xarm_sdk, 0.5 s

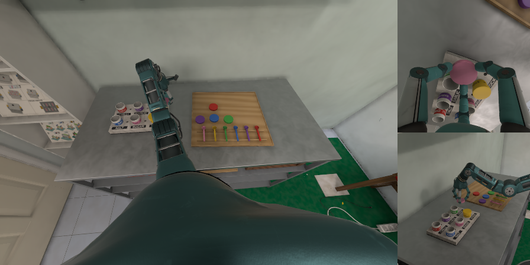R 690 57 102, 0 -2 -100, -95 30 -1, 50, tips 0 -34 152, 29 17 152, -29 17 152. Base. Camera 98 -15 639, 53 -11 -84, -21 -98 0
arm.set_servo_cartesian([689.8, 57.1, 102.2, -179.7, -1.0, -107.6])
arm.set_gripper_position(290)
arm.move_thumb(0.0, -33.8, 152.2)
arm.move_index(28.9, 16.7, 152.0)
arm.move_middle(-28.9, 16.7, 152.2)
base.move(0.0, 0.0, 0.0)

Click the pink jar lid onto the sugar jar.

arm.set_servo_cartesian([653.0, 187.3, 110.6, -180.2, 0.2, -94.3])
arm.set_gripper_position(204)
arm.move_thumb(0.0, -15.6, 145.5)
arm.move_index(7.3, 3.9, 142.4)
arm.move_middle(-6.9, 2.7, 142.2)
